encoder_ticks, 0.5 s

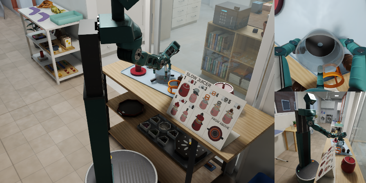R joints -48 51 48 40 -106 85, 383 444 68, 0 0 -100, 89 -46 0, 113, tips 0 -66 153, 56 32 152, -55 32 152. Torso joints 604. Base. Camera -55 -1209 1060, 12 82 -56, 99 -15 0
1498,2630,2593,2509,838,3014,113,0,-66,153,56,32,152,-55,32,152,604,0,0,2048

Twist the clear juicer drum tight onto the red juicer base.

1496,2637,2629,2517,808,3043,97,0,-34,151,12,7,143,-12,6,143,604,0,0,2048
